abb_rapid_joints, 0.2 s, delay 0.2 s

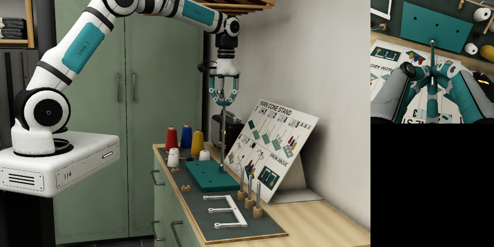R joints -54 30 74 0 76 -29, 423 496 283, 0 0 -100, 13 99 0, 12, tips 0 -14 146, 13 -5 146, 9 12 146, -8 12 146, -13 -4 146. Torso joints 661. Base. Camera 691 -740 463, -31 93 -20, 95 32 1
MoveAbsJ [-53.8,30.0,73.9,-0.1,76.2,-28.8], vmax, fine, tool0;
g_MoveTo 12.3;
Set_thumb [0.0,-13.5,146.1];
Set_index [13.2,-5.3,146.4];
Set_middle [8.9,11.7,146.1];
Set_ring [-8.1,11.6,145.8];
Set_little [-12.9,-3.8,146.0];
Set_torso [661.2];
Set_base [0.0,0.0,0.0];

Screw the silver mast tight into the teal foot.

MoveAbsJ [-53.7,30.1,73.6,0.0,76.4,18.9], vmax, fine, tool0;
g_MoveTo 0.5;
Set_thumb [0.0,0.9,137.7];
Set_index [-7.9,2.9,132.9];
Set_middle [-3.6,-4.8,133.3];
Set_ring [3.0,-4.3,133.8];
Set_little [7.5,1.3,133.5];
Set_base [-0.1,0.1,0.0];
